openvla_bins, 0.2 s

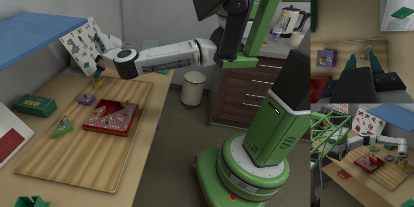R -342 -171 1113, -55 63 55, 6 -63 78, 42. Base. Camera 667, 4 -78 -63

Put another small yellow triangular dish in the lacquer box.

123 136 135 128 128 128 113 128 128 128
